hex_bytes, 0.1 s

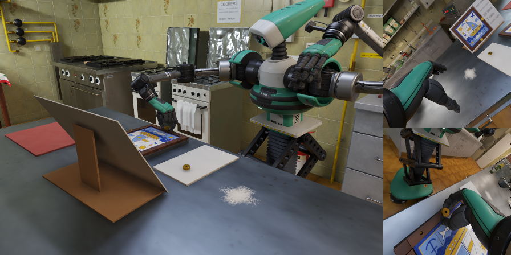R -111 417 1184, 2 100 0, 95 -2 -30, 23, tips 15 28 124, 24 65 125, 6 66 125, -10 40 66, -22 39 59. L 319 161 797, -13 99 -9, 82 16 56, 96, tips 15 12 123, 21 -106 124, 4 -106 125, -13 -107 122, -28 -104 102. Base. Camera 468, 0 34 94, 100 1 0

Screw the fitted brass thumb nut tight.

8048038027FF7FB93FC337FC7DA80C8008008008007EE8057F48017FE800800800800800800800800800000800800800800800800800800800800800800800800800800800800
